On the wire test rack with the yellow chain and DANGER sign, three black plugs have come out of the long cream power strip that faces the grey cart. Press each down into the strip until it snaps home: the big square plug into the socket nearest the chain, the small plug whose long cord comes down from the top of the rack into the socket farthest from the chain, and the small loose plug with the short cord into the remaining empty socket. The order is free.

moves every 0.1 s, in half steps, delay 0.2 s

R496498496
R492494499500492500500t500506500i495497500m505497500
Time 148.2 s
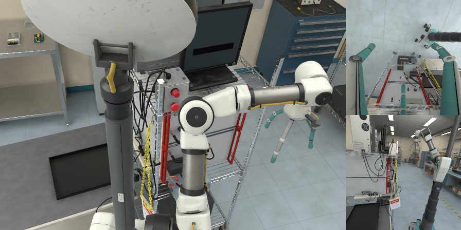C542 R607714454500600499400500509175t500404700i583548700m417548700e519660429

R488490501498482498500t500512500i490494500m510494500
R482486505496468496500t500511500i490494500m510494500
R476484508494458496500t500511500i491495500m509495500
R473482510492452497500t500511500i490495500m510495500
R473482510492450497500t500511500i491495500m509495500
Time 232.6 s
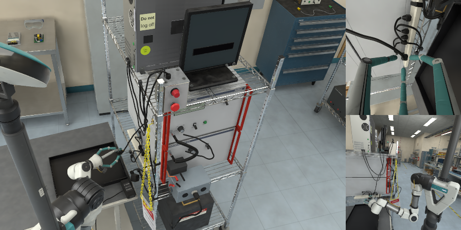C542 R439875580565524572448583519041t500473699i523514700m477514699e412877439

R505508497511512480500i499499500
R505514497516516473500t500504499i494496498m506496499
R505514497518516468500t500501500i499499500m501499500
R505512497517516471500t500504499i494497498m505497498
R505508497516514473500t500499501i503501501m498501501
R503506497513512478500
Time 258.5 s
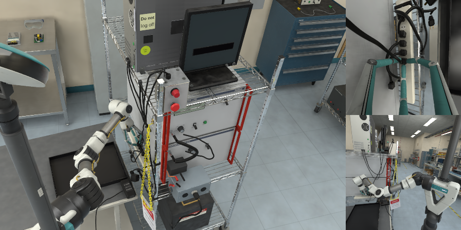C542 R466883605540591490411542521018t500486699i511511699m486508699e408826524

Rt500493501i502499500m498501500
Rt500490501i504501500m497502500
Rt500489501m497502500
Rt500489501i501501500
Rt500489501
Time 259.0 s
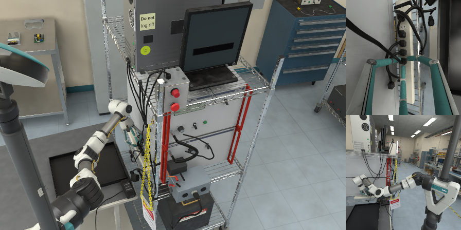C542 R466883605540591490411542521024t500485699i518509700m483509699e408826524

Rt500488501
hold
Rt500488502
Rt500487503
hold
Rt500487503
Rt500487502
Rt500487502
Rt500486502
R517492502498498501500
R513490503496498493500
R512490505494498485500t500486503
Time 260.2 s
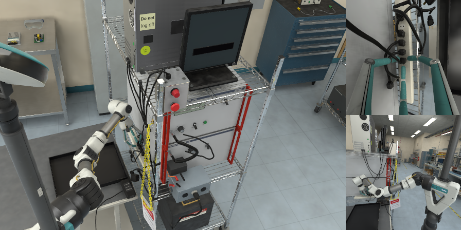C542 R465884605540591490411541521027t500481699i518510700m482510700e408826524

R508490506492498477500
R506488507492498471500t500486503
R504488509492496469500t500486502
R502486508492496469500
R504484507492496477500
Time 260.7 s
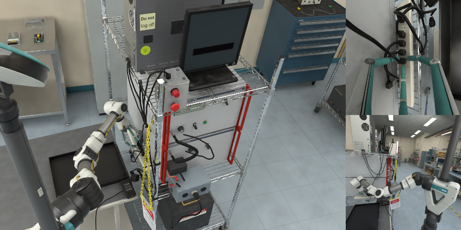C542 R465884605551585487417552520029t500479700i518510700m482510700e408826524

Rt500489501
R507484504496498493500
Rt500491501
hold
Rt500492501
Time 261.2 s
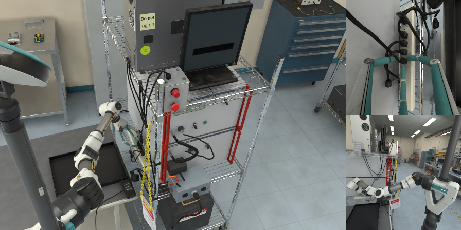C542 R465884605560578484424562517030t500477700i518510700m482510700e408826524

hold
R503486505t500493501
R499490511
R493490514
R490490517t500494500
R486492518t500496500
R481490515t500498500
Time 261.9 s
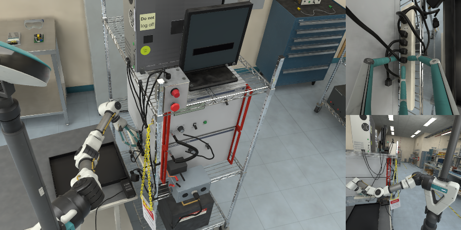C542 R465883606561578484424563517031t500476700i518510700m482510700e409824525

R478488510t500501500
R476488502t500502500
R481490499t500503499
R487492497t500504499
Rt500503499
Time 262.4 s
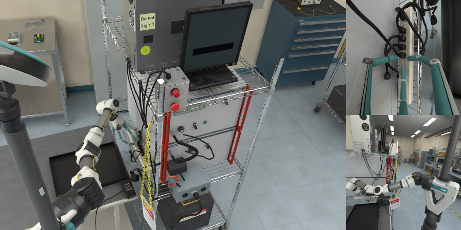C542 R461883609561578485424563517032t500474700i518510700m482510700e410820527

Rt500503500
Rt500503500
hold
R496494493
R471486483
R443478472500498500500
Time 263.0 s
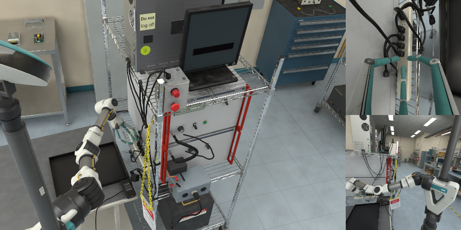C542 R459882609561578485424563516028t500480699i518510700m482510700e409819527

R417472462496490493500
R406470457490482486500i499500500e432534460
R406472457487474481500
R410474458483470475500
R412478457481466474500
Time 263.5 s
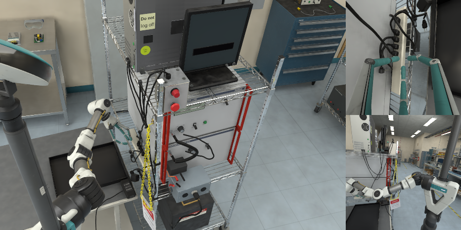C542 R449879606564576486425565512028t500480699i518510700m482510700e399824522

R412478457481464474500t500501500i498499500m501499500
R414478457481464474500i499500500
R416478456481466474500
R416478458481466474500
R419480459481466474500
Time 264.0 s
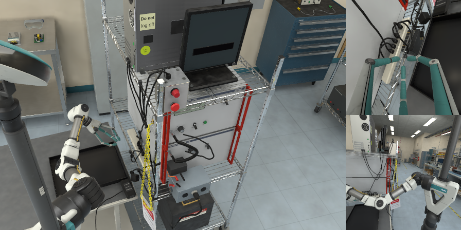C542 R433874599577563493436576488025t500481699i516509700m483509699e385833510

R421480461483468475500
R428480463484470477500
R437482467487474481500
R447484471487478483500
R456488476490482486500
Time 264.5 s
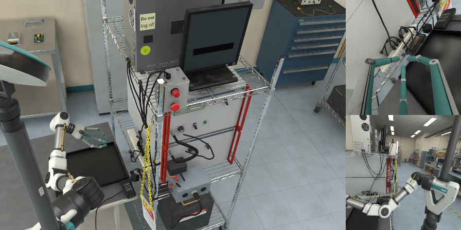C542 R418870592587549505455583466025t500481699i516510700m483509699e376839498

R466490480493486487500e495512481
R478492487496490493500e501508489
hold
hold
hold
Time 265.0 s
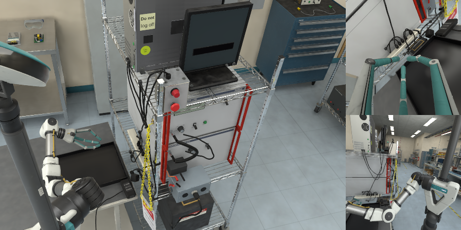C542 R410867589590542513468584456025t500481699i516510700m483509699e373843491

hold
R501494498
R504488501499498496500
R511474511498494492500e498492509
R521458523498490486500e494488508
R530436535496484478500e492484508
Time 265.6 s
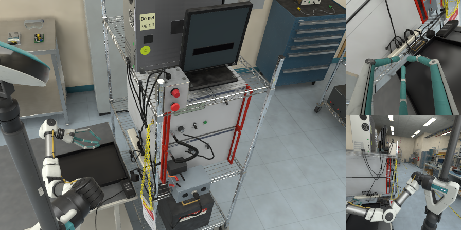C542 R410867589590541514469584455025t500481699i516510700m483509699e373843490

R539414546494480469500e490482509
R545390554489476459500e488480509
R547368560485474450500e484476510
R548348566478472440500e482472511
R543330567471470429500e480470510
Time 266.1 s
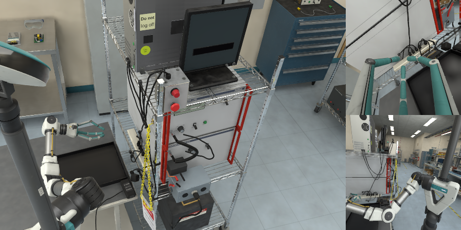C542 R416852598594525523490585448025t500481699i516510700m483509699e371841491

R536316567462472419500e480468510
R526308566454474411500e477466508
R511304565445478403500e478464510
R495312566437484395500e477462508
R479326568429488388500e478460510
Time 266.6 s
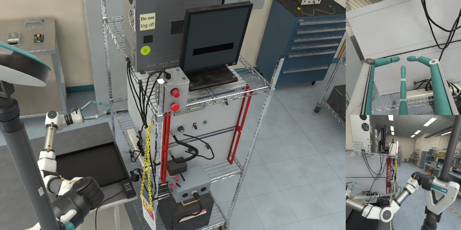C542 R424816613591486540539563433025t500481699i516510700m483509699e367835492

R463348570422494384500e477460508
R451376573414498380500e479460508
R445410573410502379500e479460508
R442446571408504380500e481460505
R444484569406504380500e481460505
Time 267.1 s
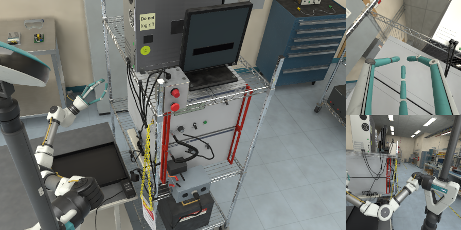C542 R416783629563453562563484424025t500481699i516510700m483509699e361827493

R450516563405504384500
R460546554406504388500
R471568541408504396500
R482586525412502403500
R492592510417498412500
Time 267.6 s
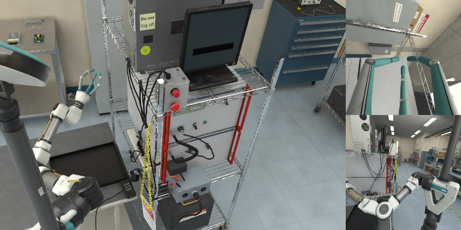C542 R404784644531465588516410459025t500481699i516510700m483509699e356818492

R499594498424496423500
R507590488431496434500e491470504
R509582481440496444500e491468504
R511570479450496453500e491470504
R511552479462496465500e496476507
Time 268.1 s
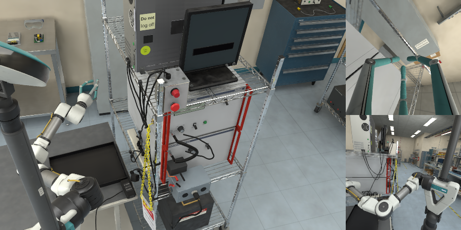C542 R402804647519501598463408509025t500481699i516510700m483509699e353813492

R509538481471496477500e498482507
R507520486482498486500e500486506
R504508491e502490506
Re502494506
hold
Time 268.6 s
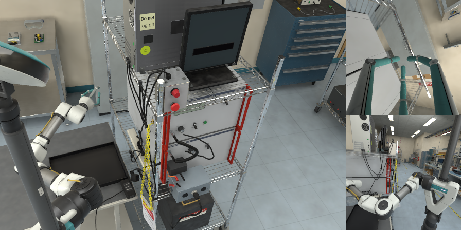C542 R403815644519520596445421527025t500481699i516510700m483509699e352810492

hold
hold
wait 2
R510516468490506501500
R517534440478510504500
R524554411468516504500
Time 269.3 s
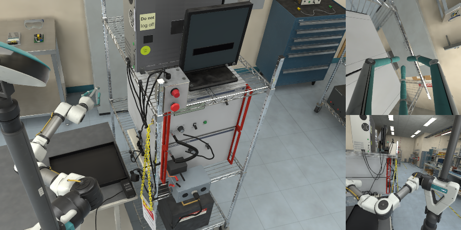C542 R404815643519521596444422528025t500481699i516510700m483509699e352809492

R530564393462518506500
R532574386456522505500
R533576384454522506500
R533576384454522506500
R535576383454522506500e483476475
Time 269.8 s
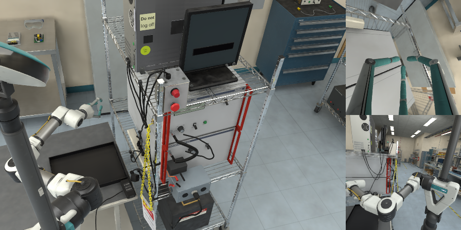C542 R409829626528542587450429550025t500481699i516510700m483509699e345802485

R537576383454524506500e489484482
R537578383454524506500e493488487
R544576387454524506500
R554574391454522506500
R567568395454522506500
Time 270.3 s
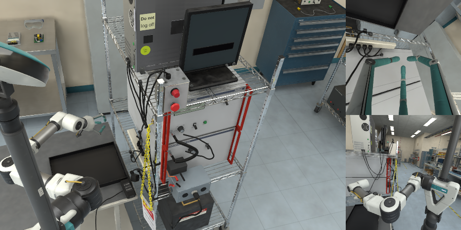C542 R416846602537566565462446576025t500481699i516510700m483509699e342797479

R581562400454522506500
R593556405454522506500e529490561
R603552411454522506500e538490575
R602548417456520505500
R598544424460518506500
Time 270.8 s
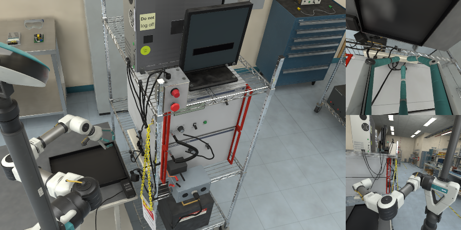C542 R430860581542583537476471593025t500481699i516510700m483509699e343796483

R585538432466516505500
R575532441470514504500
R561526451476512502500
R547520461480510503500
R530512473
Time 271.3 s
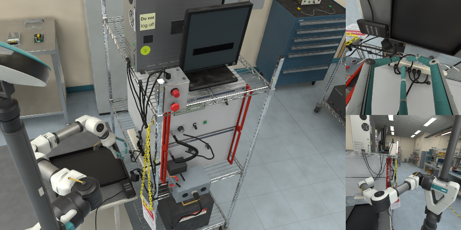C542 R448869566541590510488494599025t500481699i516510700m483509699e351796496

hold
R508500492
hold
hold
hold
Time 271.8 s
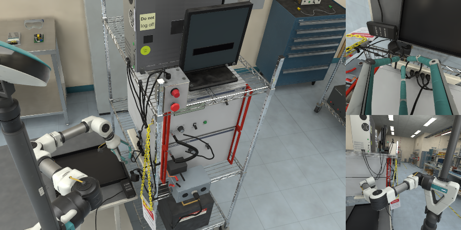C542 R453871562541591503491501600025t500481699i516510700m483509699e355797501

R517506471t500502500i499499500m502499500e503502503
R535516443t500504499i494496498m506497498e502504501
R551526418t500502500i498498500m502499500e502508501
R560530406t500503499i496497499m504498499e507516504
R565532400t500509497i489494496m511494496e510518508
R566534400499500498500t500499500i500501500m499500500e513520511
